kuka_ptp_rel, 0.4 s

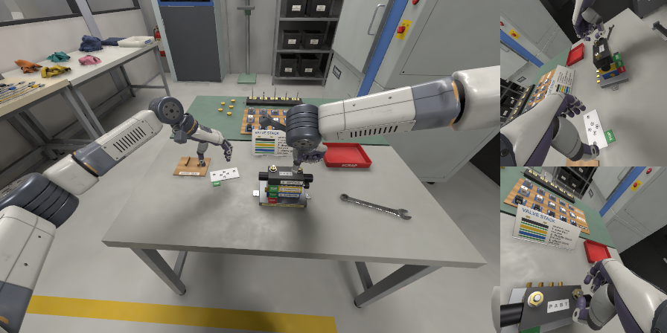R joints 119 33 -122 112 72 -82 117, 552 -177 136, 0 1 -100, 78 -62 0, 14, tips 17 26 107, 17 68 108, 6 44 74, -10 40 66, -21 39 59. L joints 74 33 -65 80 91 -71 -30, 622 94 110, 0 0 -100, -33 94 0, 70, tips 15 -4 125, 21 -90 126, 4 -90 125, -12 -90 122, -27 -91 109. Torso joints 555. Base. Head -2 43. Camera 133 -3 532, 73 -3 -68, -4 -100 0

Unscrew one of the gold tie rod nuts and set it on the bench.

R: PTP_REL {A1 -2.56, A2 -4.30, A3 0.45, A4 -5.13, A5 5.62, A6 -6.29, A7 11.97}
R: GRIP(14.7)
L: PTP_REL {A1 -0.12, A2 0.01, A3 -0.02, A4 -0.02, A5 -0.04, A6 0.10, A7 -0.08}
SET_torso({t1 1.2})
